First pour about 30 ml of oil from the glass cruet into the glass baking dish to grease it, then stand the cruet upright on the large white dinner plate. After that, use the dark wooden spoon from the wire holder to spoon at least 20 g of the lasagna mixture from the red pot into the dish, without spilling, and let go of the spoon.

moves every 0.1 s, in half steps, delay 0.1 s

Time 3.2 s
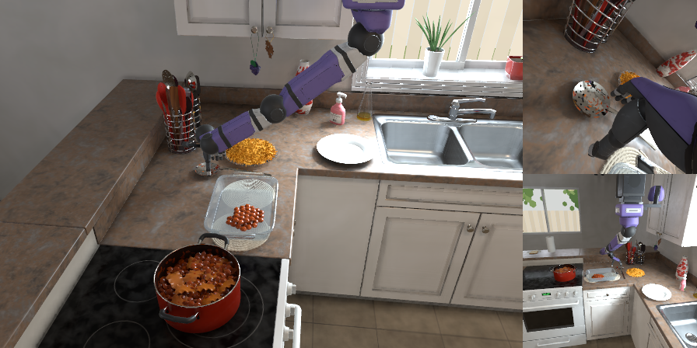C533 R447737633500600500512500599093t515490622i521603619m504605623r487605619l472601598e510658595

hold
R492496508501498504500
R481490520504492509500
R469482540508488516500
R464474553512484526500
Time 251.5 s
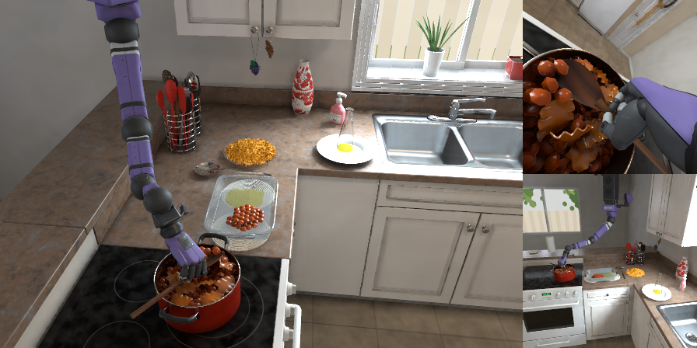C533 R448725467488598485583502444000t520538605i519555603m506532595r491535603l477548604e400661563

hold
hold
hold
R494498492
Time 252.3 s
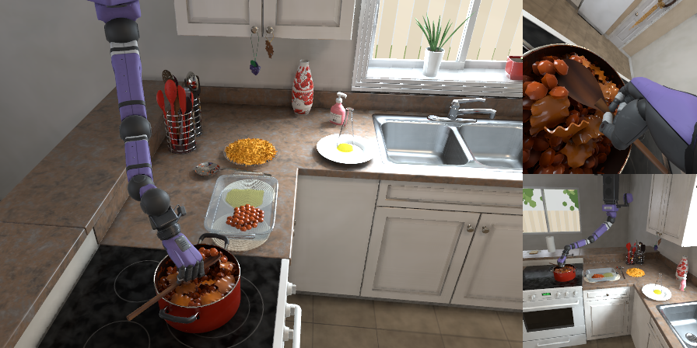C533 R446724465488598485583502444000t520538605i519555603m506532595r491535603l477548604e399659561

R486492488504510501500
R491492496506514501500
R494490500508518502500
R493490502509520504500
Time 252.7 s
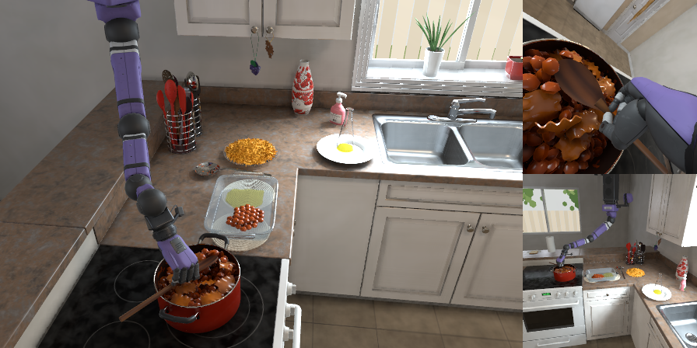C533 R443723463487598489579504439000t520538605i519555603m506532595r491535603l477548604e399657559

R495492503509520504500
R497494503509522504500
R499498506509522504500
R499502506509522504500
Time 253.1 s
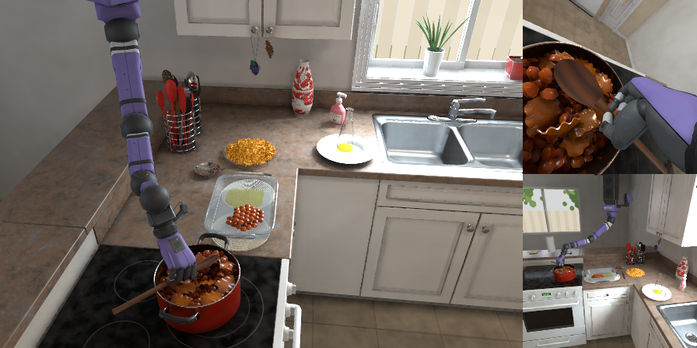C533 R442721464483599497569510428000t520538605i519555603m506532595r491535603l477548604e401657560

R499502504507520504500
R499506504507516504500
R499506504505514503500
R500508500501508504500
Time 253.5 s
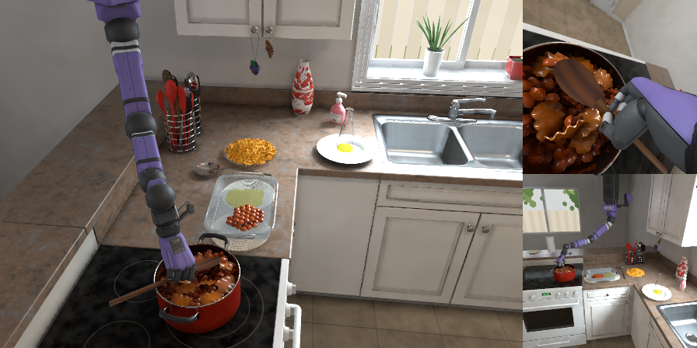C533 R442722465481598506558516420000t520538605i519555603m506532595r491535603l477548604e404656560

R501512502499502506500
R500508500
hold
hold
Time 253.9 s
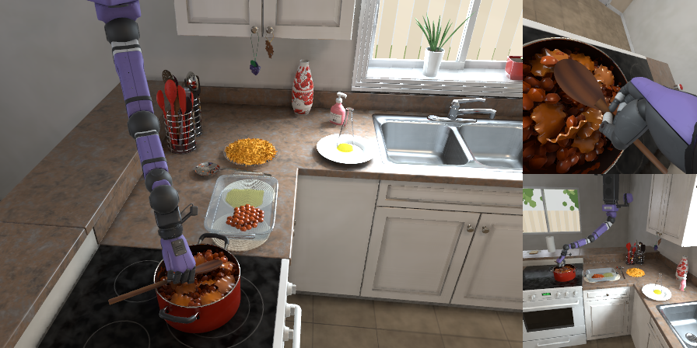C533 R442724466479598507555518418000t520538605i519555603m506532595r491535603l477548604e406655560

hold
hold
hold
hold
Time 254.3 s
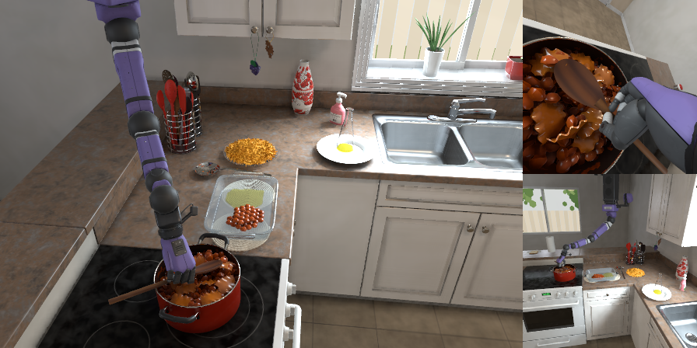C533 R442724466479597507555518418000t520538605i519555603m506532595r491535603l477548604e407655560

hold
hold
hold
hold
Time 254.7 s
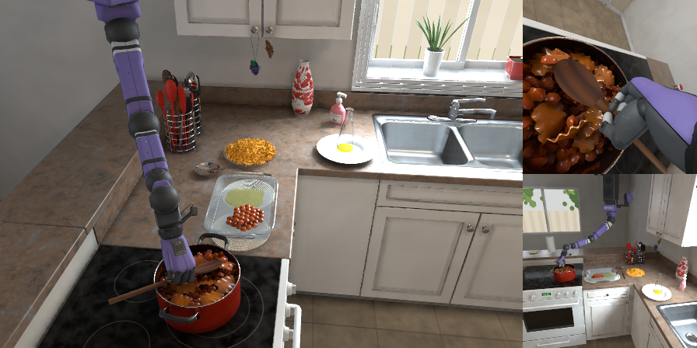C533 R442724466479597507555518418000t520538605i519555603m506532595r491535603l477548604e407655560

hold
hold
hold
hold
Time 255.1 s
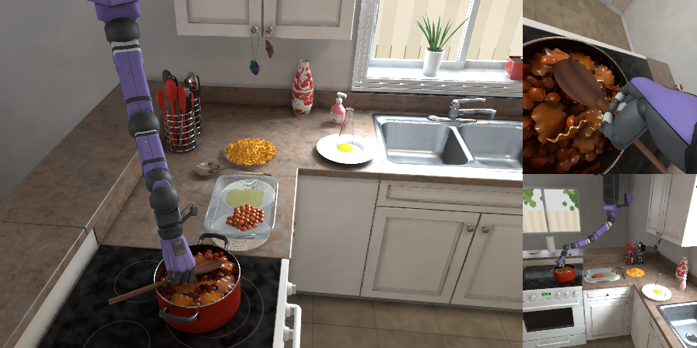C533 R442724466479597507555518418000t520538605i519555603m506532595r491535603l477548604e406655560

hold
hold
hold
hold
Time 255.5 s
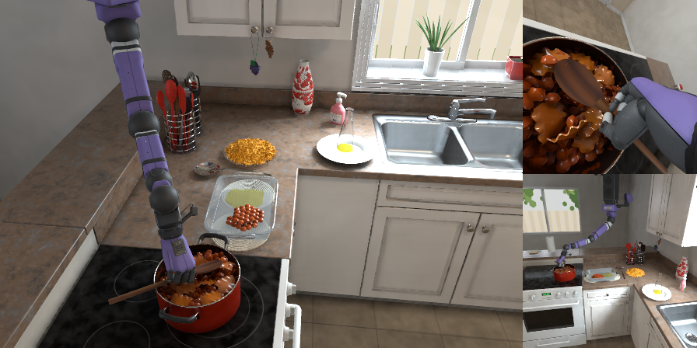C533 R442724466479597507555518418000t520538605i519555603m506532595r491535603l477548604e406655560

hold
hold
hold
hold
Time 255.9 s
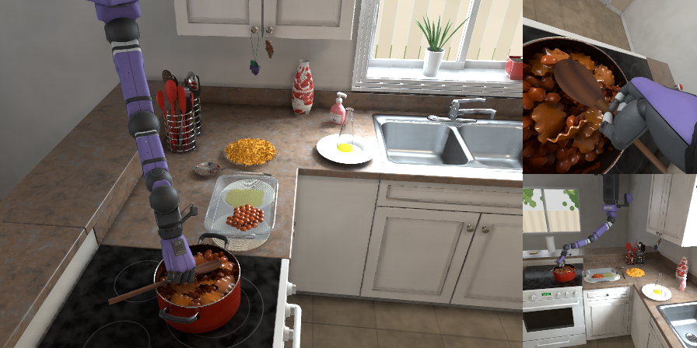C533 R442724466479597507555518418000t520538605i519555603m506532595r491535603l477548604e406655560

hold
Rt500517487i503486490
Rt500507495i501494496
Rt500499500i500501500
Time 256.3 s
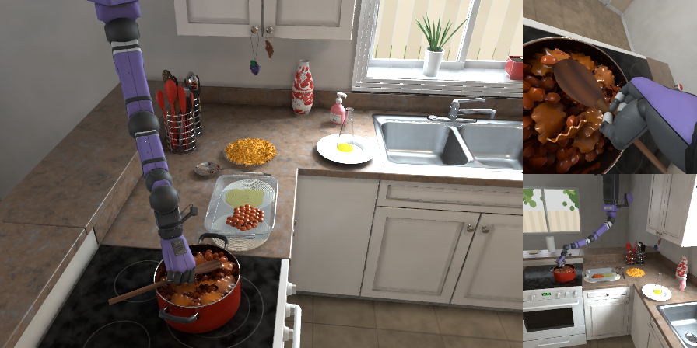C533 R442724466479597507555518418000t520538605i519555603m506532595r491535603l477548604e406655560

Rt500498500i500502500
Rt500497500i499503501
Rt500494500i499507502m500501498r500498495l503494495
Rt499494500i499508502m500501495r501496486l506486483
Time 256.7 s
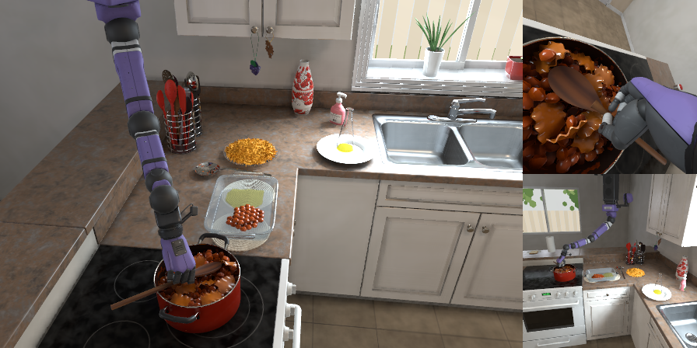C533 R442724466479597507555518418000t520536605i519557603m506532595r491535603l476548604e406655560

Rt498496500m500503494r501496485l505486478
Rt498498499i499503500m500502497r500498486l503492478
Rr500500490
Rm500502500l502500491
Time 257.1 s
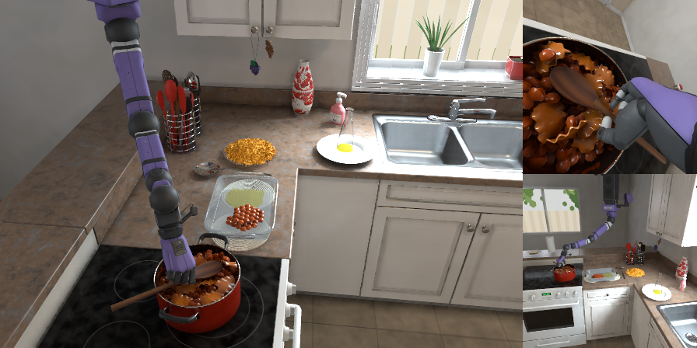C533 R442724466479597507555518418005t518530604i518565606m506535590r492531586l481533582e407655560

Rr500500496l502500496
Rr500500499
Rm500500499r500500499l501500498
hold
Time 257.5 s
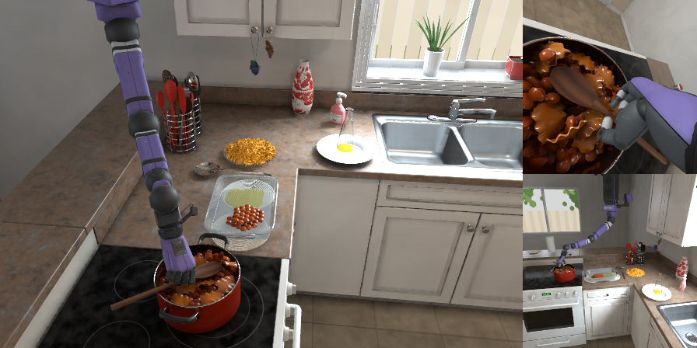C533 R442724466479597507555518418006t518530604i518566605m506536589r492531579l481532574e407655560

Rm500500499r499500499
Rl501500499
Rm500501499l501500499
Rl501500499
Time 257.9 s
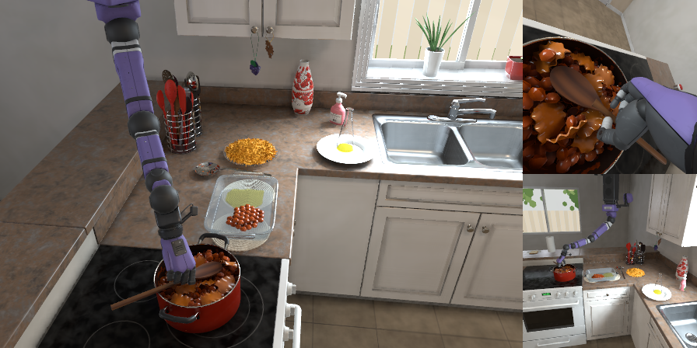C533 R442724466479597507555518418006t518530604i518565605m506536588r491531578l481532573e407655560

Rm500500499l501500499
R500486500
R500468500
R498454500497502497500
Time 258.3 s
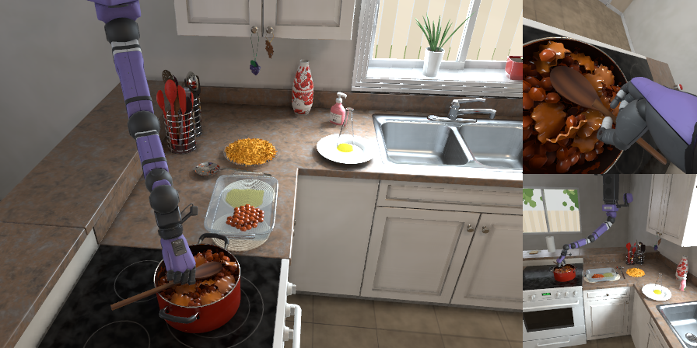C533 R442723466479597507555518418006t518530604i518565605m506536587r491531578l481532571e406656561

R498454501494502492500
R492466506487504486500
R490478508482504483500
R488488514478506480500
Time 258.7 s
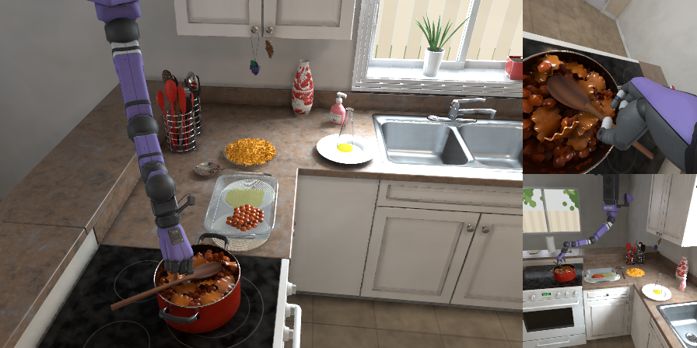C533 R441714466484599502555511417006t518530604i518565605m506536587r491531578l481532571e404662565

R489488512477506478500
R489488512477506478500
R489488512477504478500
R491488510476504480500
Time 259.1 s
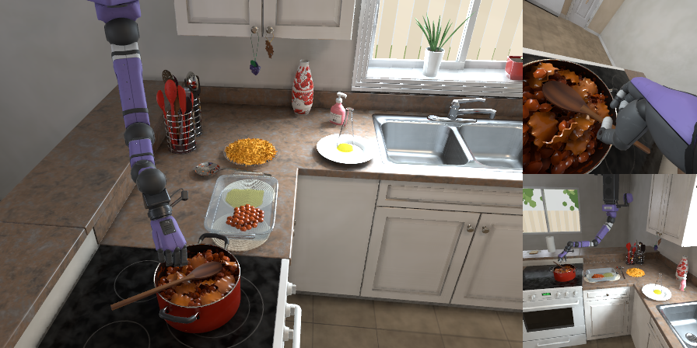C533 R440712467496599489552493415006t518530604i518565605m506536587r491531578l481532571e397673575

R489490510478506480500
R494492509482504483500
R492494506485504486500
R497496503
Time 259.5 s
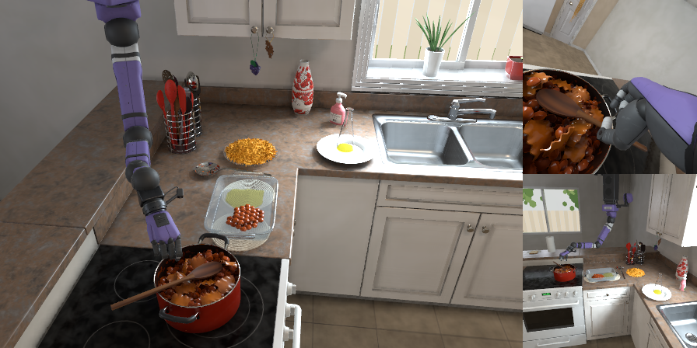C533 R438709469510596472546471416006t518530604i518565605m506536587r491531578l481532571e393680583

hold
hold
hold
hold
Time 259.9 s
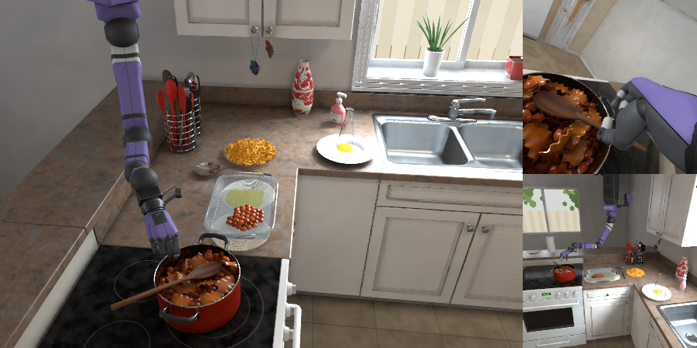C533 R438708469513594469544466417006t518530604i518565605m506536587r491531578l481532571e392682586

hold
hold
Rt500499502i500502503m500501502
Rt500493508i498512511m499507512r500502507l501501502
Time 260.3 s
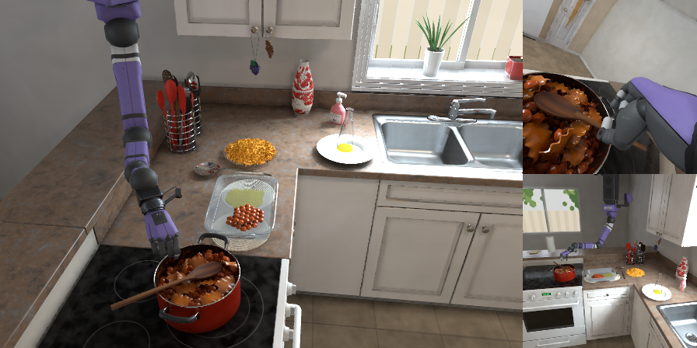C533 R438709469513594469544466417006t518530604i518565605m506536587r491531578l481532571e392682586

Rt500478516i498525514m498531531r498517530l499505514
Rt499468516i503529510m498552533r496540542l494530532
Rt498471509i504522503m499557521r497564531l491558527
Rt498481502m500533506r499556511l492556512
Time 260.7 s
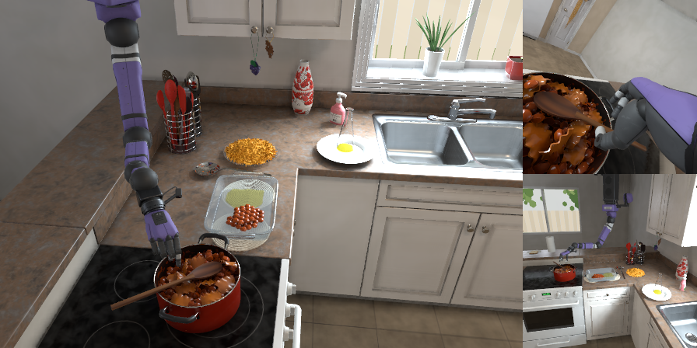C533 R438709469513594469544466417053t518509620i517590620m504564617r489547609l479540589e392682586

Ri502506499m500520500r500529500l496539496
Rt499496500i501504499m500509499r500511498l500516495
Rr500506498
Rl500503499
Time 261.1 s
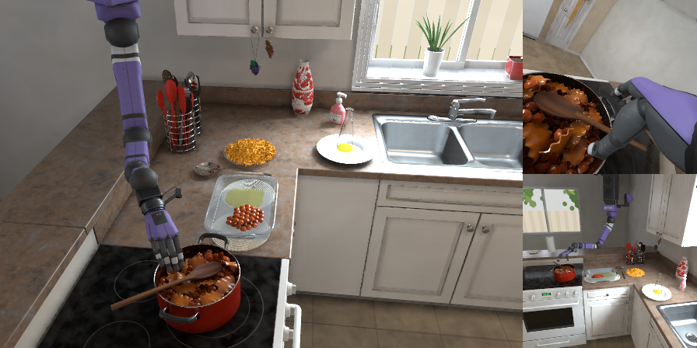C533 R438709469513594469544466417093t516490622i521603619m504603623r487600621l472598600e392682586

Rr500503499l499502499
hold
hold
hold
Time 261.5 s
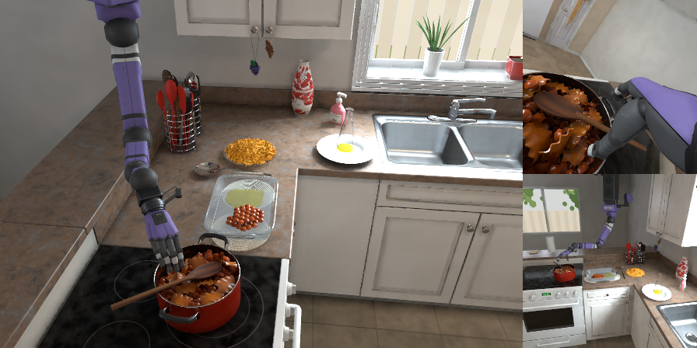C533 R438709469513594469544466417093t515490622i521604619m504605623r487605619l471601599e392682586

hold
hold
hold
hold
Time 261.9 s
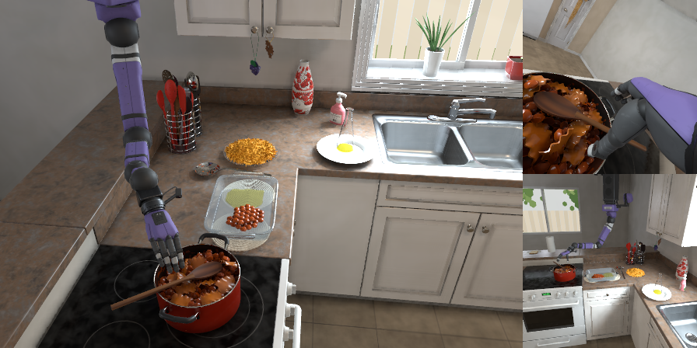C533 R438709469513594469544466417093t515490622i521604619m504605623r487605619l471601599e392682586

hold
R499504496501498502500t500507500i500494502m500493500r500493500l501495502
R498508491505496505500t500512500i500489503m500488500r500487500l501492504
R497510489506494508500t500511500m500488500r500488500
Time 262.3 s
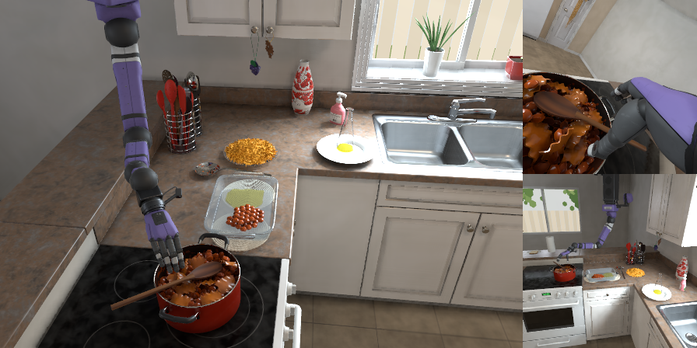C533 R438709469513594469545467417093t515491622i521602619m504604623r487604620l472600599e392682585

R499510489506494510500t500510500i500494502m500488500r500489500l500496502
R499512489506494510500t500511500i500490502m500488500r500488500l500493503
R499510487506496508500t500510500i500483501m500488500r500489500l500492503
R497510489506496508500t499508500m500488500r500489500l500491503
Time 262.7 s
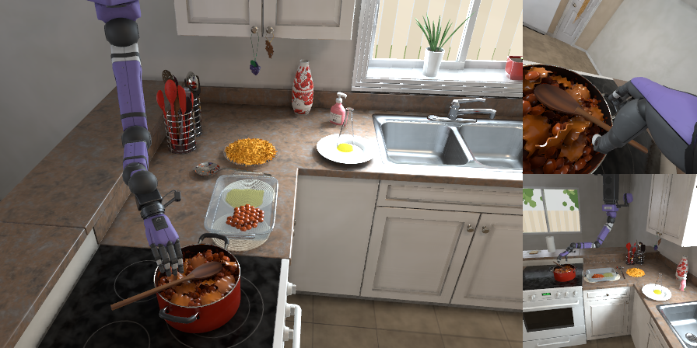C533 R437711467508596473549472417072t515504622i521592622m504589623r488589620l472593603e392679581

R498512491506496508500t499506500m500488500r500488500l500490503
R500510492505496505500t500505500i500491500m500488500r500488500l500489502
R500510494503496505500t500506499i500495500m500495500r500494500l500488502
R499510496t500508499i500495500m500496500r500496500l501495501
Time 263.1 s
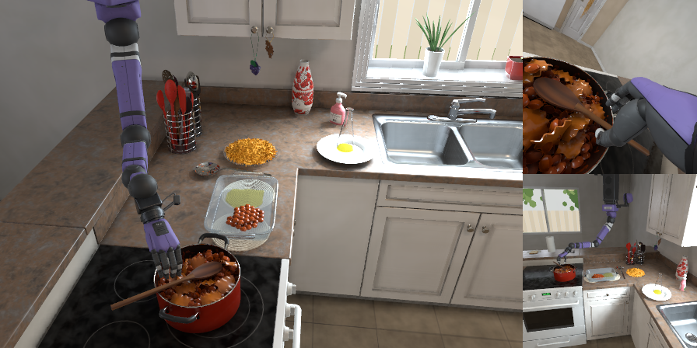C533 R437714465504597478553479418043t515515623i521575623m504572623r488572620l472579607e393676577

R499514496t500508500i500496500l501495500
R501512496t500505500i500498500m500499500
R501510496t501507498i500493499m500497499
R500510498t500503500i500499500m500499500
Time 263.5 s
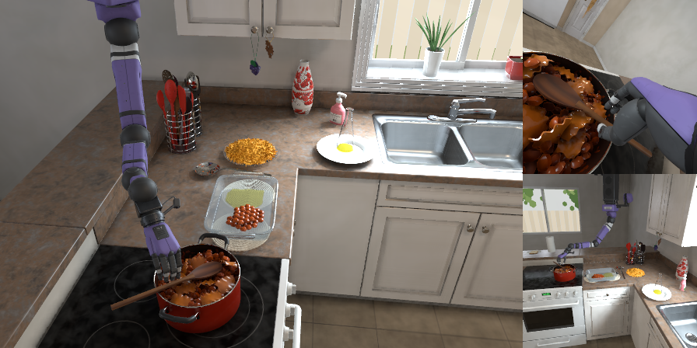C533 R437716464503598478554480418030t515524622i521569623m504568623r488568620l473570608e393675576

R499512498t500507498i500496499m500498499
R499512498t501515496i500493499m500496499
R500512498t500500501i500502500m500501500
R501510496
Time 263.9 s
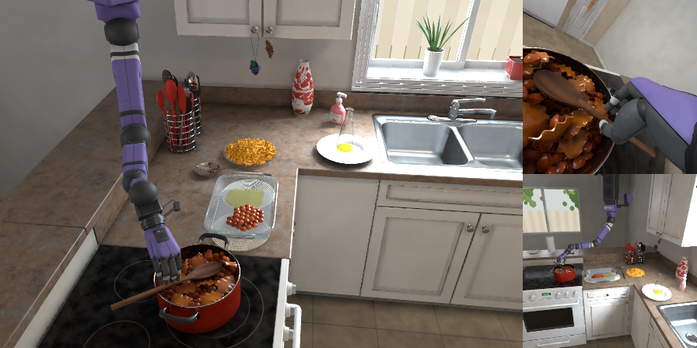C533 R437718464503598478554480418021t515530621i521565622m504566622r488568620l473570608e393675575

R500510498m500503501
R500510498
R500512498
R501512496
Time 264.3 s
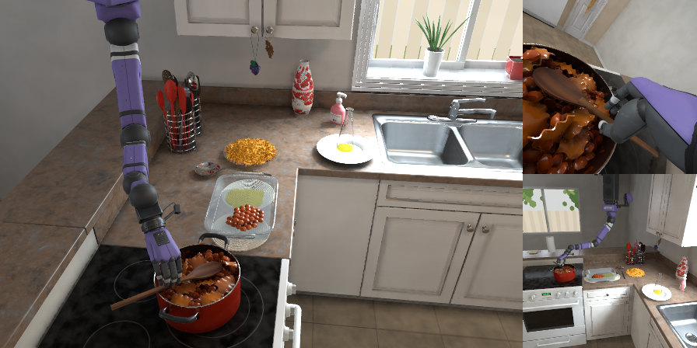C533 R437720463503598478554480418024t515528622i521567623m504567623r488568620l473570608e394674575

R500512498
R500512498
R500510498
R499506498
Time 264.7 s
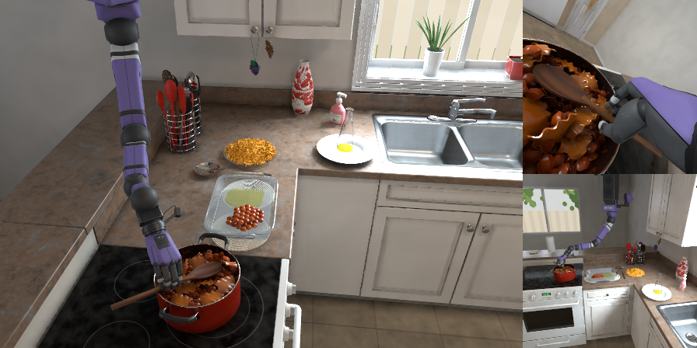C533 R437723463503598478554480418025t515528622i521568623m504568623r488568620l473570608e394674574

hold
hold
hold
hold
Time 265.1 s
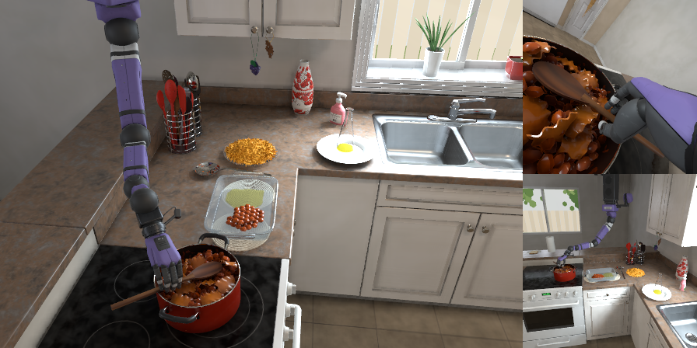C533 R437724462503598478554480418025t515528622i521568623m504568623r488568620l473570608e394673574

hold
hold
hold
hold
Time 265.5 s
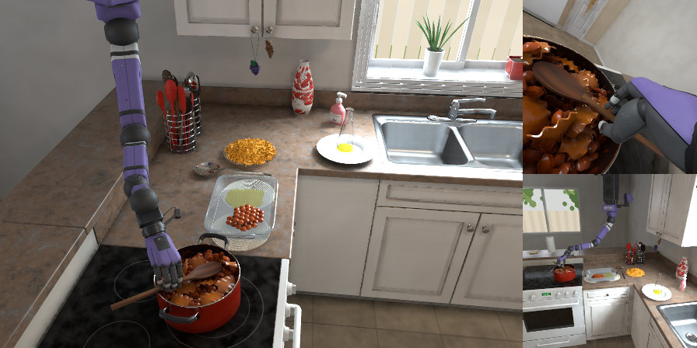C533 R437724462503598478554480418025t515528622i521568623m504568623r488568620l473570608e394673574

hold
hold
hold
hold
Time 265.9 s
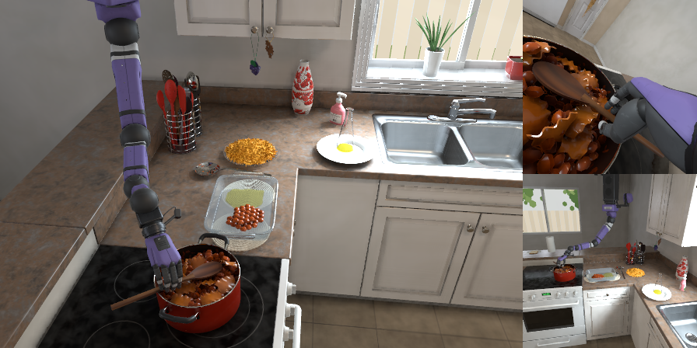C533 R437724462503598478554480418025t515528622i521568623m504568623r488568620l473570608e394673574

hold
hold
hold
hold
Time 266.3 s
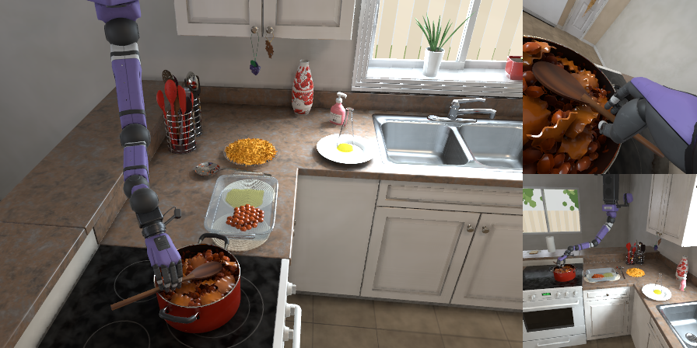C533 R437724462503598478554480418025t515528622i521568623m504568623r488568620l473570608e394673574

hold
hold
hold
hold
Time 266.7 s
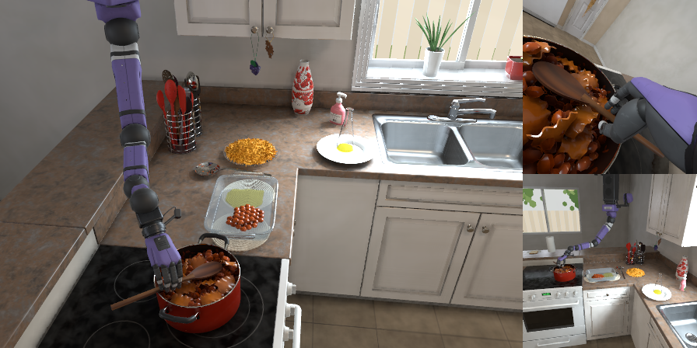C533 R437724462503598478554480418025t515528622i521568623m504568623r488568620l473570608e394673574

hold
hold
hold
hold
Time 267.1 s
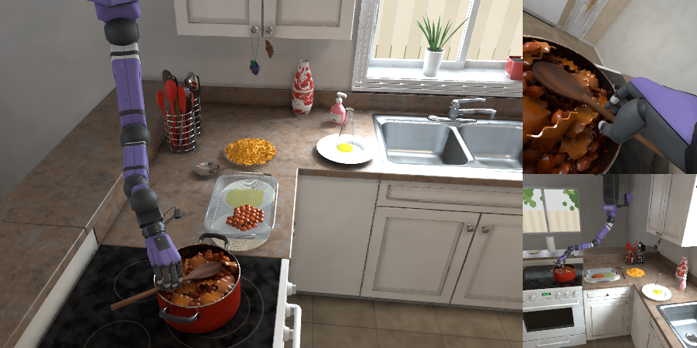C533 R437724462503598478554480418025t515528622i521568623m504568623r488568620l473570608e394673574

hold
hold
hold
hold
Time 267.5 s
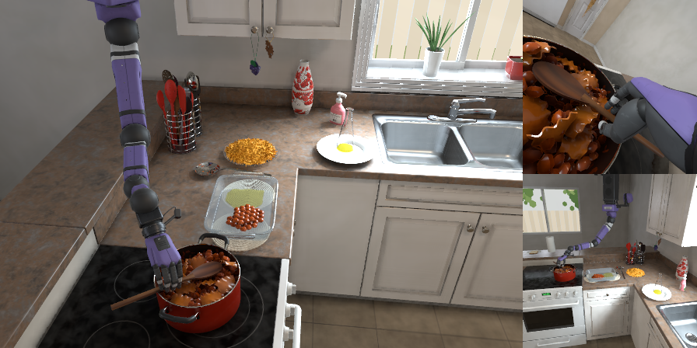C533 R437724462503598478554480418025t515528622i521568623m504568623r488568620l473570608e394673574

hold
hold
hold
hold
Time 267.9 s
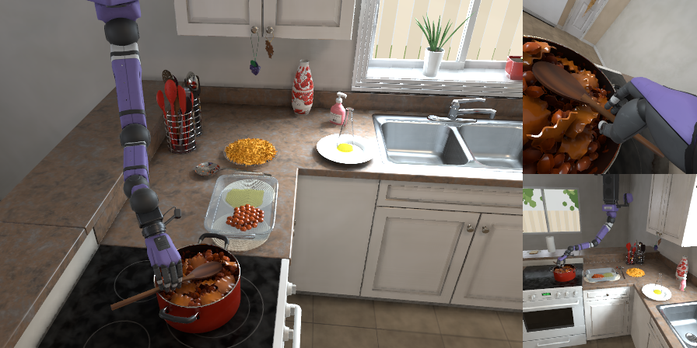C533 R437724462503598478554480418025t515528622i521568623m504568623r488568620l473570608e394673574

hold
hold
hold
hold
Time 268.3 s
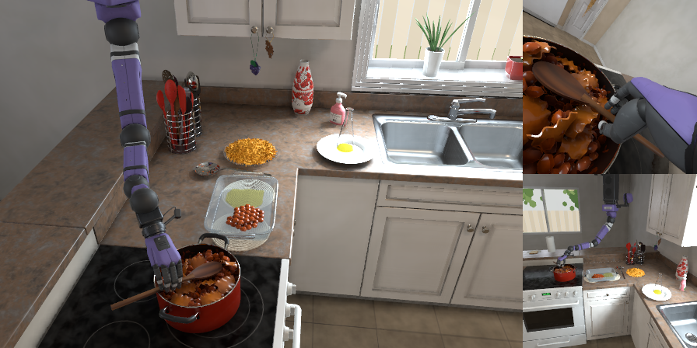C533 R437724462503598478554480418025t515528622i521568623m504568623r488568620l473570608e394673574

Rt500506500i500497500m500495500r500494500l500495500
hold
Rt500506500i500497500m500495500r500494500l500495500
Rt500505500i500497500m500495500r500494500l500496500
